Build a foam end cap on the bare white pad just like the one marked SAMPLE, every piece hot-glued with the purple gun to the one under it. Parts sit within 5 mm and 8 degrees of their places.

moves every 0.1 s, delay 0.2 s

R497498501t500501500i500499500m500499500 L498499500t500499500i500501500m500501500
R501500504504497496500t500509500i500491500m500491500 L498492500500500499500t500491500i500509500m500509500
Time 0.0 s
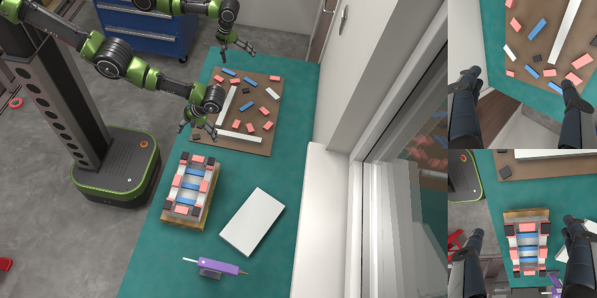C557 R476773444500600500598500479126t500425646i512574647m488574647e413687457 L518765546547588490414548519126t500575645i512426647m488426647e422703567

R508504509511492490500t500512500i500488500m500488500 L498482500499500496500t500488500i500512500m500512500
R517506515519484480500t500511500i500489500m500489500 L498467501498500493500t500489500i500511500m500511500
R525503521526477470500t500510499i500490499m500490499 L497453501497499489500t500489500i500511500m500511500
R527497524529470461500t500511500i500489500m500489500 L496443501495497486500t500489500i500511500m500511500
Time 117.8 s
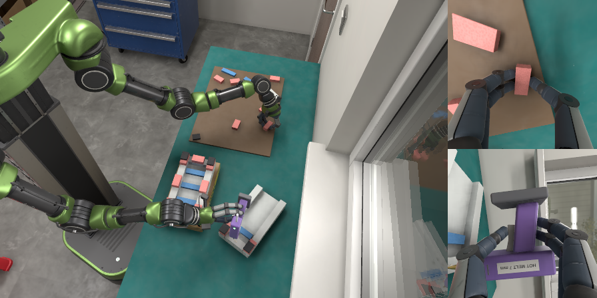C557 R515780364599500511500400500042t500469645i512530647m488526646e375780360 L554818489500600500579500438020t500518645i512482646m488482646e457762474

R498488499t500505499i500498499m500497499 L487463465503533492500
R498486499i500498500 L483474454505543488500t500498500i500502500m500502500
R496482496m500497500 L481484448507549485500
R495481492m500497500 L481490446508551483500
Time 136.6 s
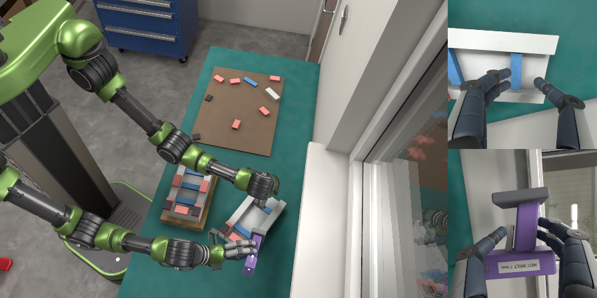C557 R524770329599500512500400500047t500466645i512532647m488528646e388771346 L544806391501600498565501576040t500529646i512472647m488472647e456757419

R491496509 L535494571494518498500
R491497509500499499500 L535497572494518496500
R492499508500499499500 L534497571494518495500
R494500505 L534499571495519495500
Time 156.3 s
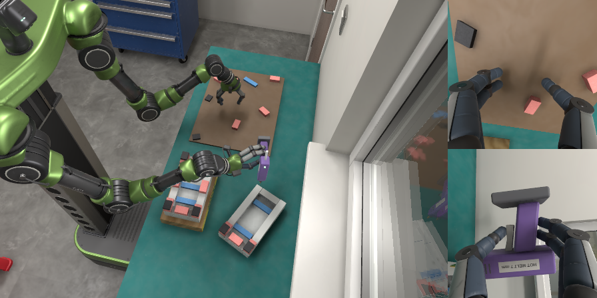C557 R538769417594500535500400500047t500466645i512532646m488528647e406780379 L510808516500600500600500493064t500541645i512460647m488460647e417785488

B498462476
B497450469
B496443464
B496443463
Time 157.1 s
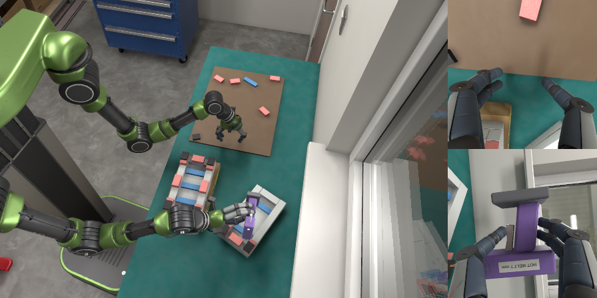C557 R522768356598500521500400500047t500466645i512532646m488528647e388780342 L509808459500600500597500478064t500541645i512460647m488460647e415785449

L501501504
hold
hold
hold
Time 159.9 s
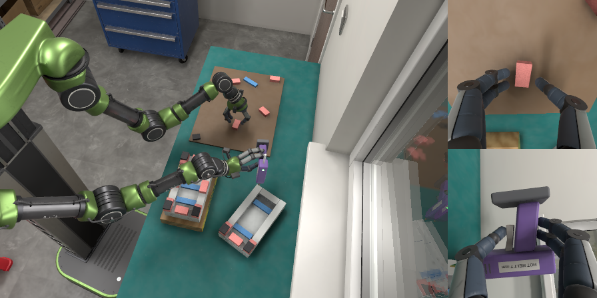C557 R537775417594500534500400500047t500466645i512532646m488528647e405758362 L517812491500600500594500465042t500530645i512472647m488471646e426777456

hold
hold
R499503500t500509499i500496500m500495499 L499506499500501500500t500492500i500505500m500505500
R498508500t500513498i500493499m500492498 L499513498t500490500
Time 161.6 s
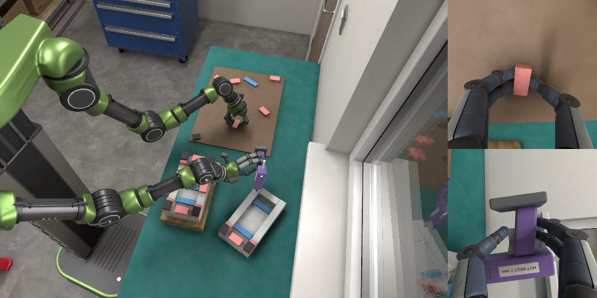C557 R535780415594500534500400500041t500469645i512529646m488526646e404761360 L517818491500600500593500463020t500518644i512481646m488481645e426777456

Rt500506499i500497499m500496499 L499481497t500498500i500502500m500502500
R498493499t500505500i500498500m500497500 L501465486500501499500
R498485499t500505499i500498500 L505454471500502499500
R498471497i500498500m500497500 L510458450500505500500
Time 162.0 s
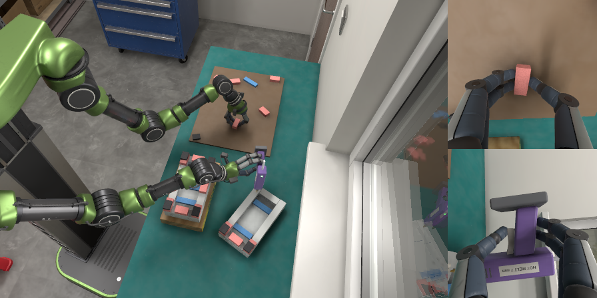C557 R535780415594500534500400500044t500468645i512530646m488527646e404761360 L517815490500600500593500463020t500518645i512482646m488481646e426777456

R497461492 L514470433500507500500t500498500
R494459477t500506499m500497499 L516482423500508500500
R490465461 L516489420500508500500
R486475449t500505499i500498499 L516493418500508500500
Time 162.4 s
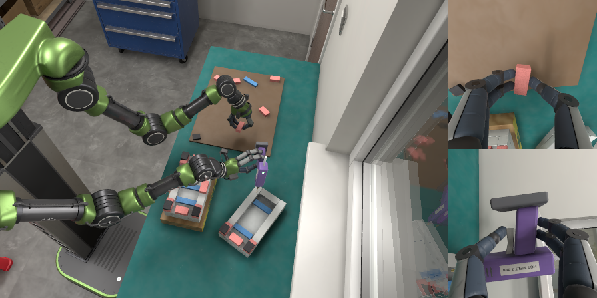C557 R535770414594500534500400500046t500466645i512531647m488527647e403761360 L521802472501600500591499458020t500518645i512482646m488481646e429777452

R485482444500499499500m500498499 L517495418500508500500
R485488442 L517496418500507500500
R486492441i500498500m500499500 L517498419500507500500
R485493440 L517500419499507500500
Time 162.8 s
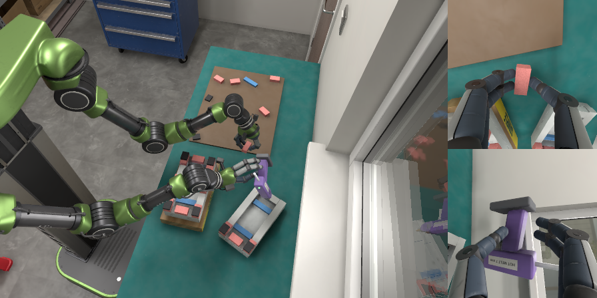C557 R531762396594500535500400500043t500468645i512530646m488526646e400767352 L527799444500600501586500449020t500518645i512482646m488481646e432776442

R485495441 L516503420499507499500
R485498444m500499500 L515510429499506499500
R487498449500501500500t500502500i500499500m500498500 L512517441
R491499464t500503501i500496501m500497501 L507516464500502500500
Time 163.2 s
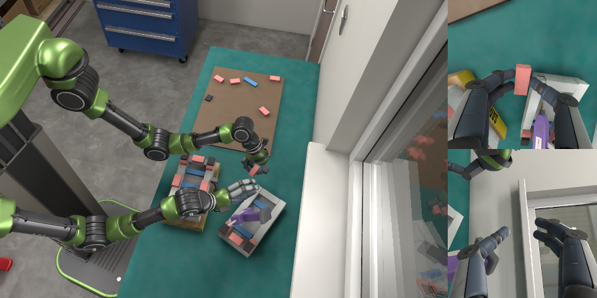C557 R526760375594500535500400500039t500471645i512528646m488525646e394773342 L534800415500600500581500442020t500518645i512482646m488481646e438774432

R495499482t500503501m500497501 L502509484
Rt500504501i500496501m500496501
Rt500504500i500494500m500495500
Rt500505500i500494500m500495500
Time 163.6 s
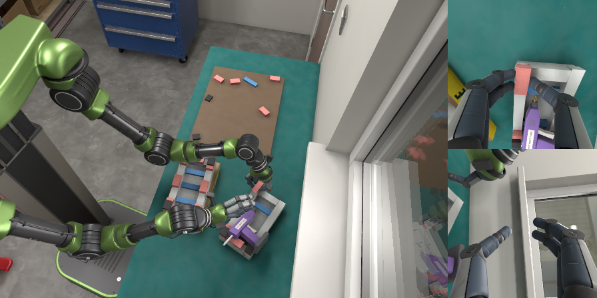C557 R523760364594500534500400500033t500474645i512525647m488523647e391775337 L537805403500600501580501440020t500518645i512482646m488481646e440772426

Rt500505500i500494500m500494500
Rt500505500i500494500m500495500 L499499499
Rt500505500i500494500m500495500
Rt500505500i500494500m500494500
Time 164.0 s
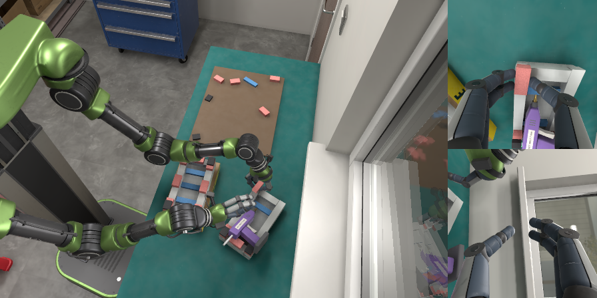C557 R523760364594500534500400500023t500479645i512520647m488517647e391775337 L537805403500600500580500440020t500518645i512482646m488481646e440772426

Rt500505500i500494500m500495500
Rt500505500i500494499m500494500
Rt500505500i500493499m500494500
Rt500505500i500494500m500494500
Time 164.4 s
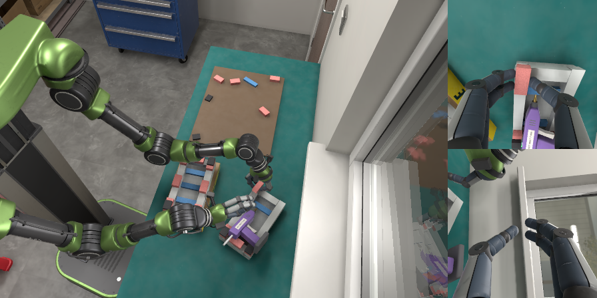C557 R523760364594500534500400500009t500485645i512512647m488510647e391775337 L537805403500600500580500440020t500518645i512482646m488481646e440772426

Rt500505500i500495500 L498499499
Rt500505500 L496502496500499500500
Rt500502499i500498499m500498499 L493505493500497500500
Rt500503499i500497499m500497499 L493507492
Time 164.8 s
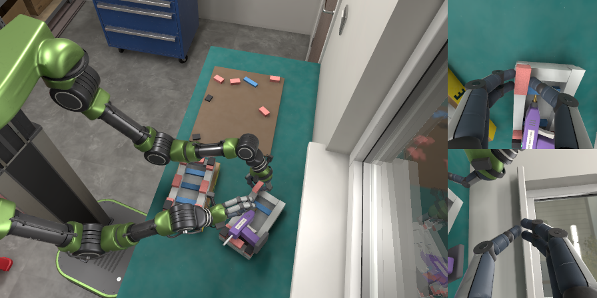C557 R523760364594500534500400500000t500491646i512505647m488505647e391775337 L537805403500600500580500440020t500518645i512482646m488481646e440772426

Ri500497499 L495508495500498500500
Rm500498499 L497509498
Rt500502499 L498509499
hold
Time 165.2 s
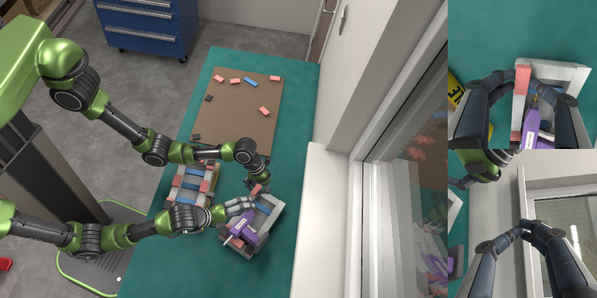C557 R523760364594500534500400500000t500493645i512504646m488503647e391775337 L535808401500600500582500442020t500518645i512482646m488481646e438773425

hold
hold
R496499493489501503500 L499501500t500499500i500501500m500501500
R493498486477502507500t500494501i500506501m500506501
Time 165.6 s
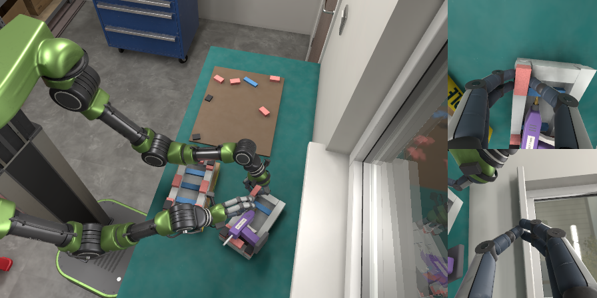C557 R523760364594500534500400500000t500493645i512503646m488503646e391775337 L535810401500600500582500442020t500518645i512482646m488481646e437773425

R488496478462501511500t500484501i500517501m500517501 Lt500501500i500499500m500499500
R486497472452500515500t500479501i500522501m500528501 L499499500t500502500i500498500m500498500
R484497468446497519500t500478500i500525500m500523500 L499495500t500504500i500496500m500496500
R484497467444493522500t500485499m500517499 L499490500t500505500i500495500m500495500
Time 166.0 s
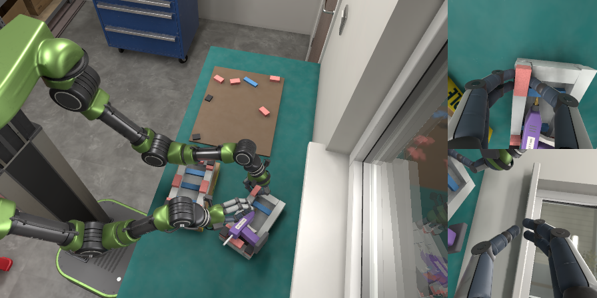C557 R521760359593518531508405530012t500484646i512512647m488512647e393774338 L535810401500600500582500442021t500518645i512481646m488480646e437773425

R484498466445489525500 L499483499t500510500i500492500m500492500
R484499466447485527500 L499477499m500494500
R483501466450481530500 L498468498
R483502466453477533500 L498460496
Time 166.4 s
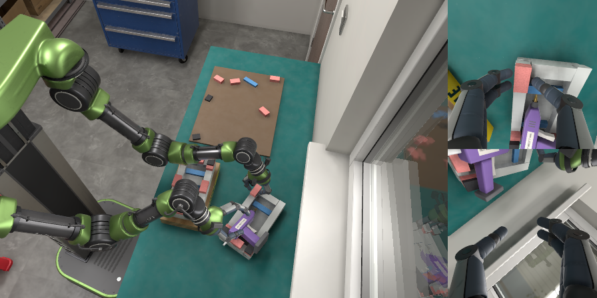C557 R516760347581557514522449583050t500466645i512533647m488533647e401768342 L535807401500600500582500442035t500526645i512474646m488474646e438773425

R484504465457473536500 L498458488500502500500
R485506465462470538500 L499460479500504500500i500499500
R485508464467468541500 L499469468500506500500
R485512465472467543500 L499477460500507500500
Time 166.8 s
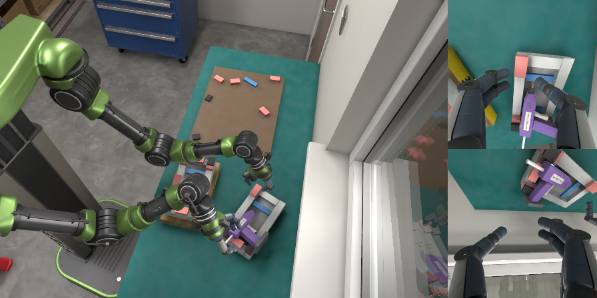C557 R510762335551586493501507600052t500465645i512534647m488534646e408761344 L535794399500600500581500441041t500530645i512472646m488471646e441771424

R485520466479466544500 L499485455500507501500
R486529468485468543500 L499489454500507500500
R489541474491475535500 L499493457500507500500
R492548482495483524500 L499496460500507500500
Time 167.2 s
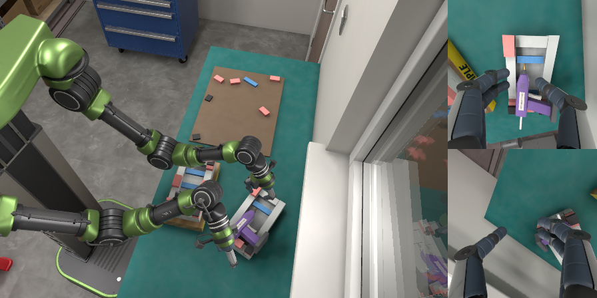C557 R504768322508597475452526584052t500465645i512534647m488534646e413756342 L535786385500600500576500435042t500530645i512471646m488471646e445766418

R494544490498491512500 L499497470500505500500
R496533496 L499498479500503500500
R498517500 L498498489
hold
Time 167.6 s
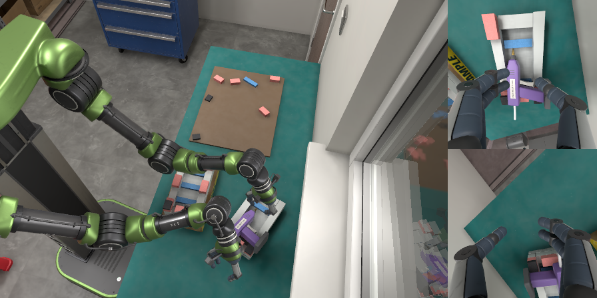C557 R501784316486594468431514571052t500465645i512534647m488534646e414756339 L535785372499600501571501429042t500530645i512471646m488471646e448762412

R499501500500500500500
L499499500
hold
R498499500 B500501501
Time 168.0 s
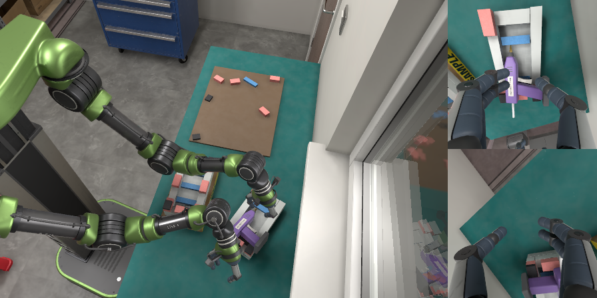C557 R501787316486594468431514571052t500465645i512534647m488534646e413757339 L535785370499600501570501429042t500530645i512471646m488471646e448762410

R498499500 B501509508
B501523519
B501537531
B501547539
